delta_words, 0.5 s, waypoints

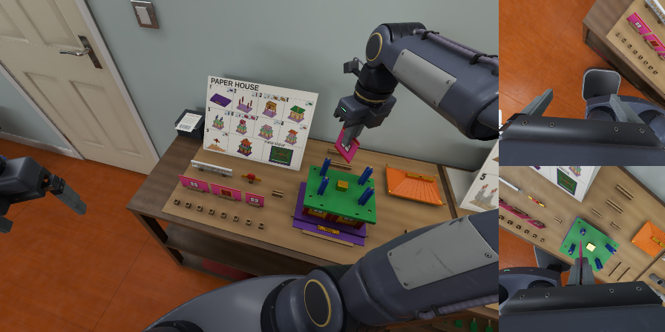R 246 391 400, 0 100 1, 94 0 34, 2. L -367 365 182, 0 100 0, 96 0 29, 110. Base. Camera 727, 0 78 63, 100 0 0

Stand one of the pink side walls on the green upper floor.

R right 59 up 10 near 19 tipnear 1 cw 23 close 2 L right 0 tipaway 0 B500500500
